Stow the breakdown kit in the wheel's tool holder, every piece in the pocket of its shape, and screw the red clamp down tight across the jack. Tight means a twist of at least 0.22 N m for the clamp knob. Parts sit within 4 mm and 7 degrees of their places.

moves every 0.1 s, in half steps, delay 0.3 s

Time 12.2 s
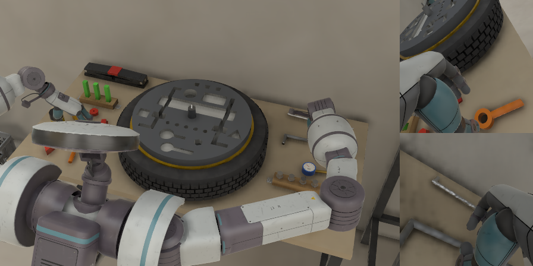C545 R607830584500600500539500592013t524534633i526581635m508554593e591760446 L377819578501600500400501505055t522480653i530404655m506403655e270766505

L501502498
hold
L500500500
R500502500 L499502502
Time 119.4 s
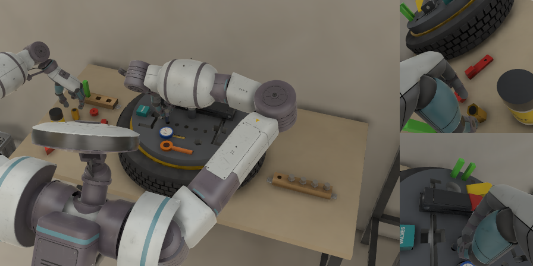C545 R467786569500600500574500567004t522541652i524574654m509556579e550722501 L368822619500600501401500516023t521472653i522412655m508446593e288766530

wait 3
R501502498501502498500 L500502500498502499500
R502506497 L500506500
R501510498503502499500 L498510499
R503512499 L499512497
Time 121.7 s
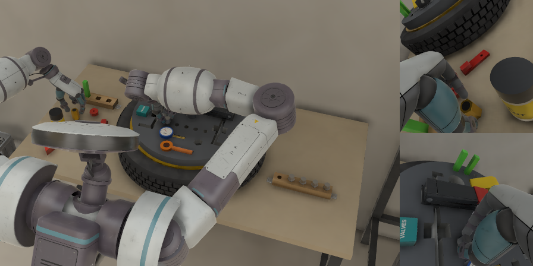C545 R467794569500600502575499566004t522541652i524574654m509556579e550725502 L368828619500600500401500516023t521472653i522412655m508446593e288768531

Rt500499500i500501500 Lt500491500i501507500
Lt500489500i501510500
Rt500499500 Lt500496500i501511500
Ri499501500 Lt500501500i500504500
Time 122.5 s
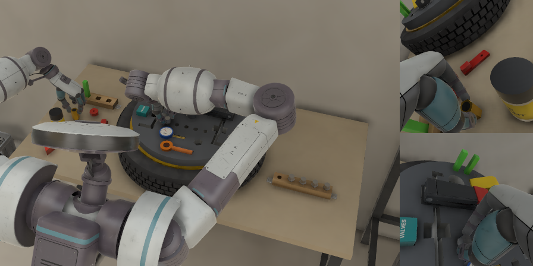C545 R467795569500600502575499566007t521539652i524577654m509556579e550726502 L368828619500600500401500516011t521465654i523421655m508446593e289768531

Rt500498500i500502500m500498508 Lt502484496i502515496m500500496
R500484500t500498501i499502501m500498506 L501482498m500500496
R500462500i499502501m500499509 L501458498m500500496
R504434498m500500506 L518434489500496500500m500500496e495474497
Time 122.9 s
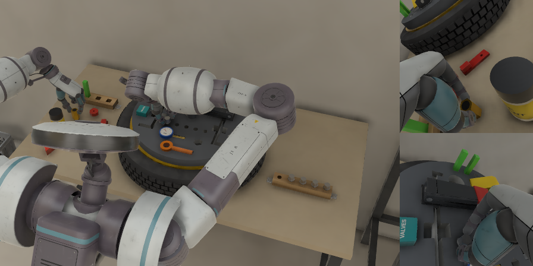C545 R467795569500600502575499566011t521536652i523579654m509556580e550726502 L368829619500600500401500516007t521462653i523421654m508446589e288768531

R509414496m500500506e504456477 L539422476500492500500
R538432485t501497500i500503500e527468460 L562424464500488500500m500500496
R574474475m500500502e555496444 L576436456500484500500
R598514466t500497500e574516430 L587450453500482500500m500499497
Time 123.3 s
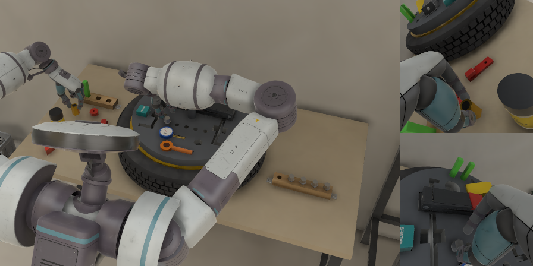C545 R467785569500600502575499566013t521534653i523582655m509554590e550723501 L370819618500600500401500514007t521462653i523421655m509446584e288765530

R605522465 L589448452500482500500
R601518463 L588448451498482499500
R599520464e571530416 L586448450499482497500
R599520464e564524412 L585450452501482498500
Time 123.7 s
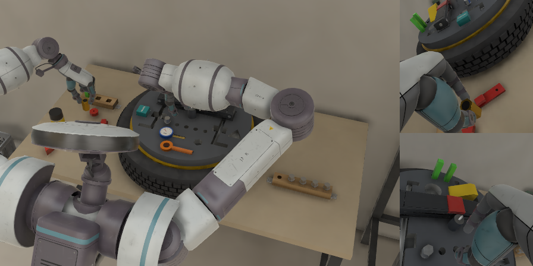C545 R483781564500600502575499566017t522531653i523585655m509554592e560720490 L386806608500600500400500503008t521461653i523421655m509445580e287761529

R600520465498500499500e561528408 L583450451500482500500
R600518465e554530409 L585448452500482500500
R601520463e552536405 L586450450499482497500
R600518465e546534402 L587448453499482497500
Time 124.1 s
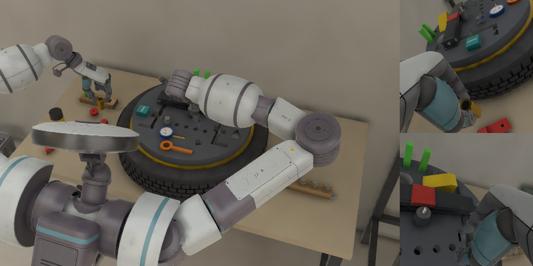C545 R504785556500600502575499566018t522531653i523585655m509554592e576726472 L404796598500600500401500490008t521461653i523421655m509445580e289758531

R600522465e542540402 L586450450500482500500
R598524466e534538404 L589458449500482500500
R599530464e530542402 L591468448501482498500
R596532465e525540404 L592480447499482497500
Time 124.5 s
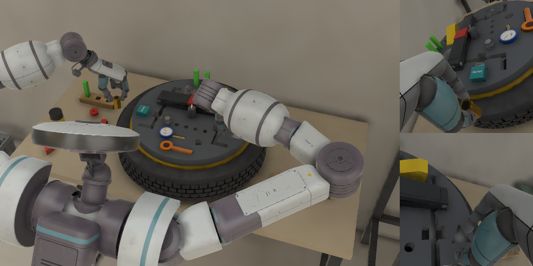C545 R525789549500600501575499566018t521531653i523585655m509554592e587733452 L422785588500600500403500477008t521461653i523421655m509445580e294752536

R595536466500498500500e518538407 L595484446501482498500
R595540466e513542413 L596496444500482500500
R595542466e509542415 L596498444500482500500
R594542468e504538420 L595496446500482500500
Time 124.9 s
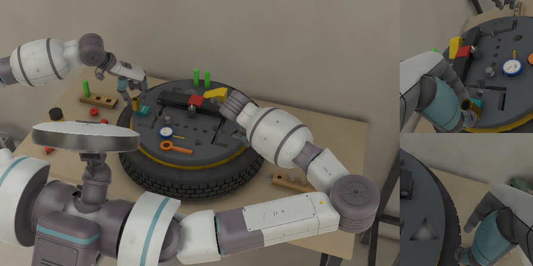C545 R546795542500600501575499566018t521531653i523585655m509554592e593741431 L441779577501600500407501464008t521461653i523421655m509445580e304746544

R592542467e502534420 L596494444500482500500
R585552468e498532430 L595496446501482498500
R578560473 L597496447501482498500
R552562481 L597496447500482500500e612464529
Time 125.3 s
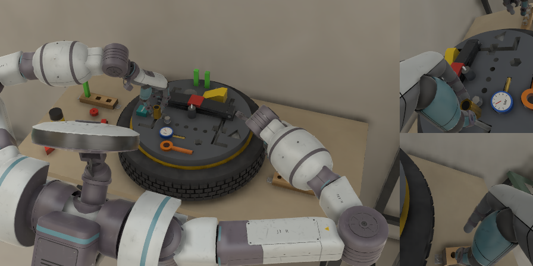C545 R565804535500600501574499567018t521531653i523585655m509554592e595749413 L462778565500600500412500452008t521461653i523421655m509445580e321739553

R527558490 L596496444500482500500e618462523
R509538496 L590504447501484498500e613468516
R503516499 L579518453501486498500
L555536467500490500500
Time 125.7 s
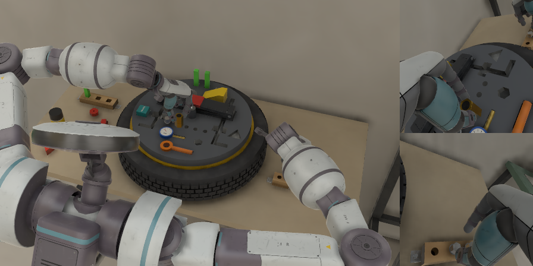C545 R579816530500600500574500567018t521531653i523585655m509554592e595756401 L482778553500600500420500441008t521461653i523421655m509445580e343732561

R497500501 L525548484
L504538498
L497518501
L498502499501500498500
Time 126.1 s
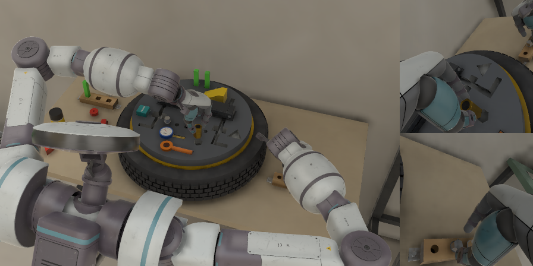C545 R580820529500600501574499567018t521531653i523585655m509554592e595757400 L497783545500600500425500434008t521461653i523421655m509445580e364729564

L501498498
hold
hold
hold
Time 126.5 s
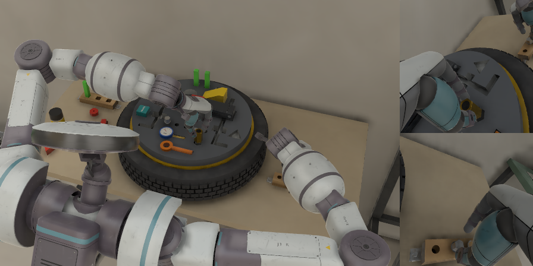C545 R579819530501600501574499567018t521531653i523585655m509554592e595757400 L496787545501600500425501434008t521461653i523421655m509445580e366732564

R498504499
R498508499 L498500499
R501510498497500501500 L498504499500498500500
R500510500 L498508499498496499500
R500510500 L498510499
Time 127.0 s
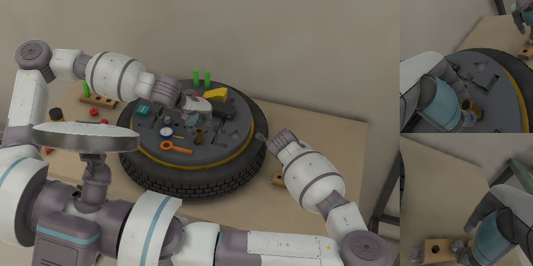C545 R579820530501600501574499567018t521531653i523585655m509554592e595757400 L497787545501600500425501434008t521461653i523421655m509445580e366732564

R500510500 L498510499500498500500
R500510500 L498510499e503498499
R498510499 L500510500
R498510499 L500510500
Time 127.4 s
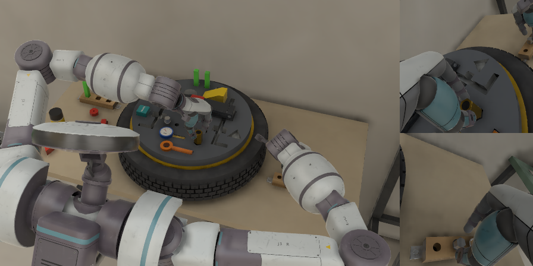C545 R579822530500600500574500567018t521531653i523585655m509554592e595757401 L496788544501600499426500432008t521461653i523421655m509445580e365733565

R500510500 L500512500
R500510500 L500512500
R500510500 L500510500
R500510500 L500510500
